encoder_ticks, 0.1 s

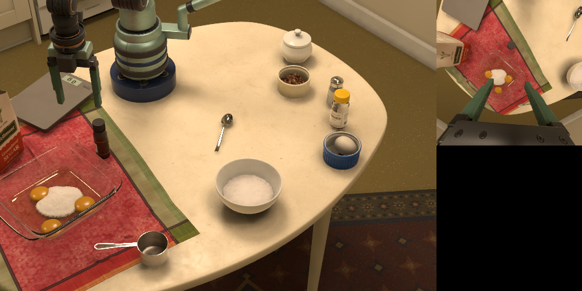R joints 6 6 101 72 -5, 386 -39 248, 0 0 -100, 2 100 0, 69. Camera 1506 404 1190, -73 -10 -68, -13 99 -1
2114,2121,3198,2873,1992,69

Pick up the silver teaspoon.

2066,2078,3286,2828,2074,60
